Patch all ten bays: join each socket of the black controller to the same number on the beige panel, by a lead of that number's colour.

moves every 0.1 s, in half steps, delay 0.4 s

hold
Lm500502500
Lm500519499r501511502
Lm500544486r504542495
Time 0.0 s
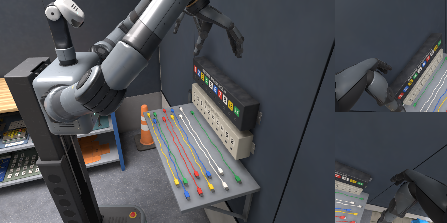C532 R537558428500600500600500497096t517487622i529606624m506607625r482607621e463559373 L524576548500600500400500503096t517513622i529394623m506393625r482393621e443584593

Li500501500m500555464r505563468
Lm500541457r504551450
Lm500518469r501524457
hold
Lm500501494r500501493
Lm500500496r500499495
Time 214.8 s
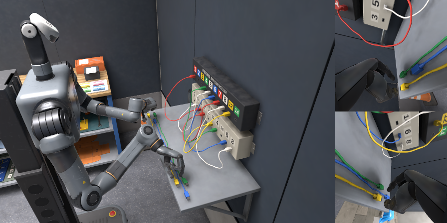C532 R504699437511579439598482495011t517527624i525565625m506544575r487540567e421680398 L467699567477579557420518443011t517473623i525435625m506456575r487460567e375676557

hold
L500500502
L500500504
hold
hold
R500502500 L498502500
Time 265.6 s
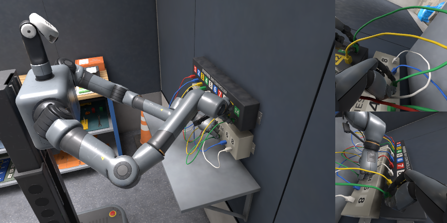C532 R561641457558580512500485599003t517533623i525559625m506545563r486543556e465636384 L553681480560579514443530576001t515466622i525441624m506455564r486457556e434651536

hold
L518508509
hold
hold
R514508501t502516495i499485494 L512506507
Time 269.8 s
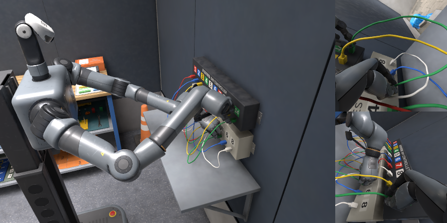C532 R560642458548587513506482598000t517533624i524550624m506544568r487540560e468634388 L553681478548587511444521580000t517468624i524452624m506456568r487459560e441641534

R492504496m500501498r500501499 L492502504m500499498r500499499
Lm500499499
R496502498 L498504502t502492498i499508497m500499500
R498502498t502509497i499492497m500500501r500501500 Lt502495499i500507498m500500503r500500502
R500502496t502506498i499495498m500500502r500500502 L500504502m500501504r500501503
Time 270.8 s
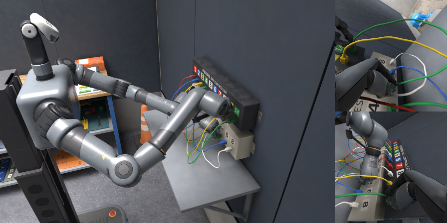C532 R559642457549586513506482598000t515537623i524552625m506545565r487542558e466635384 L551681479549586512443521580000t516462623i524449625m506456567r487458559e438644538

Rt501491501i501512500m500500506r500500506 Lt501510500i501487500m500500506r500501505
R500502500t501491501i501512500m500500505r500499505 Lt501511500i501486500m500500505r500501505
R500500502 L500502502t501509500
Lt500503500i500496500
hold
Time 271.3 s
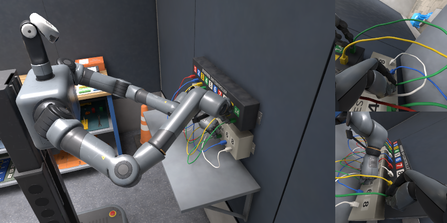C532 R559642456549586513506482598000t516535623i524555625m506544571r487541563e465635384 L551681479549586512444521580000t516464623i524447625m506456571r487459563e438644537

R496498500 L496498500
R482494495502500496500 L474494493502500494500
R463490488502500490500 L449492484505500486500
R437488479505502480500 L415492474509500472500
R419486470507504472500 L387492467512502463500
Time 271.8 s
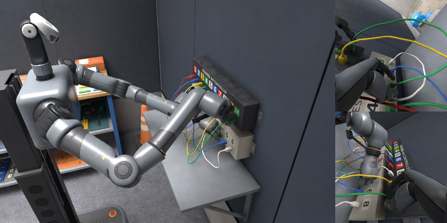C532 R558642456549586513506482598011t517528624i525565625m506544575r487540567e465635384 L551681479549587512444520580011t517473623i525435625m506456575r487460567e438644538

R422496464507512472500 L376494462509502468500
R438506461505524478500 L380498464505500480500
R454512464503530488500 L385500467502494490500
R465510468502532496500 L387500471502488498500e436544493
R467510470502536500500 L386498491500480502500
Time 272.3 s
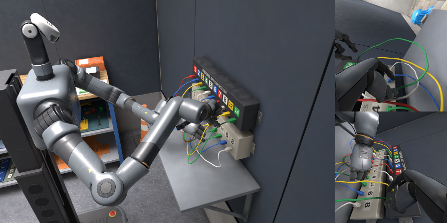C532 R545639451563577515505477597011t517528624i525565625m506544575r487540567e454641372 L531679474566573517449527582011t517473623i525435625m506456575r487460567e426659544

R467510468500536504500 L391494517498470504500
R467510468500536506500 L407490552498462506500
R469508469500536504500 L430486579498458506500
R471510469500536504500 L453486600498456506500
R471512471500536506500 L465486608498454506500e459508512
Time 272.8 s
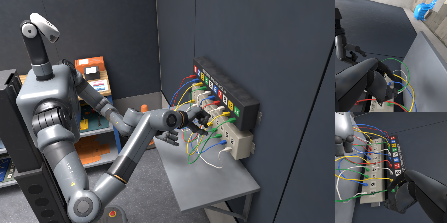C532 R533642441570571497532473591011t517528624i525565625m506544575r487540567e437650364 L501677469568569525442529576011t517473623i525435625m506456575r487460567e406673544

R469512469500536506500 L469488611498454506500
R470510467500536504500 L471486613498454506500
R470510467500538504500 L471486613498454506500
R471510469500538504500 L471486613500454506500
R473514469500536506500 L473486613500454506500
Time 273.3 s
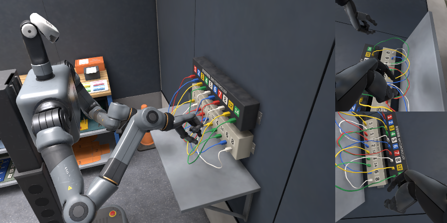C532 R525644432562574475561474575011t517528624i525565625m506544575r487540567e431656365 L484673493550573546416529546011t517473623i525435625m506456575r487460567e389679545

R473518469500536506500 L473486613498454506500e488498507
R475522471500536504500 L471486613498456506500
R477528473500536504500 L471484613498456506500
R483536475500536506500 L473486615500454506500
R489540477500536506500 L473486615500454506500
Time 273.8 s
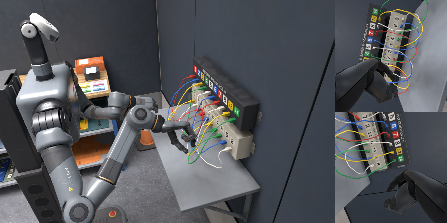C532 R516647422547577457584477550011t517528624i525565625m506544575r487540567e429660367 L475669524524577559403525507011t517473623i525435625m506456575r487460567e380680547

R495546484500536504500 L475490615498456504500
R500550490498534504500 L477494615498460504500e503494518
R504552496498528504500 L485506599500468504500
R506548500500522502500 L496518576500478502500
R506538500500514500500 L506522544500486502500
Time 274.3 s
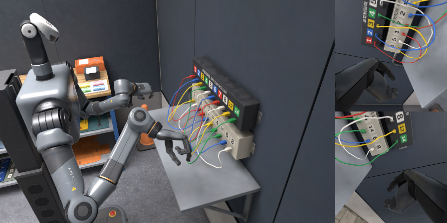C532 R510656414527579444596480518011t517528624i525565625m506544575r487540567e428663371 L466665555495579561408521467011t517473623i525435625m506456575r487460567e378679548

R504524500500506500500 L509520516502492502500
R502512500 L508512502
hold
R500500500
hold
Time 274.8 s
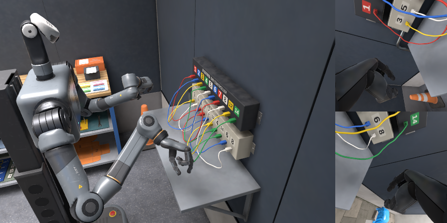C532 R511668414514578439598481498011t517528624i525565625m506544575r487540567e430667377 L464669575480579558418518446011t517473623i525435625m506456575r487460567e378678551

hold
hold
hold
hold
hold
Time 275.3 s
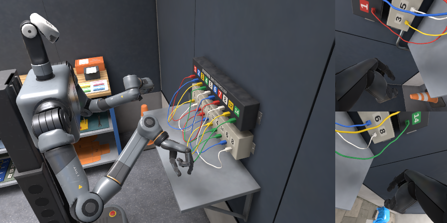C532 R511669414514578440598482498011t517528624i525565625m506544575r487540567e430667377 L464670575479579558418518446011t517473623i525435625m506456575r487460567e379678551

hold
hold
hold
hold
hold
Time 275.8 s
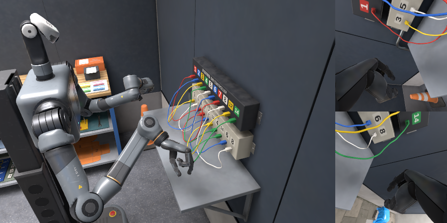C532 R511669414514579440598482498011t517528624i525565625m506544575r487540567e430667377 L464670575479579558418518446011t517473623i525435625m506456575r487460567e379678551

done
